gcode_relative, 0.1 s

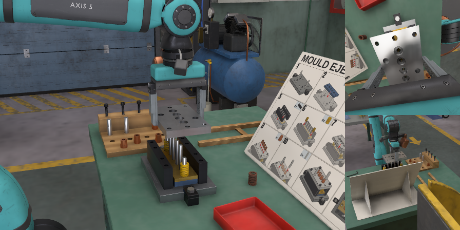R 395 8 147, 0 0 -100, -100 -2 0, 98. Camera 171 -744 431, 26 91 -34, 96 -27 -1

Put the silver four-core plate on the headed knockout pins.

G91 G1 X-1.0 Y-1.0 Z-4.1 A0.0 B0.0 C0.0 S87.9
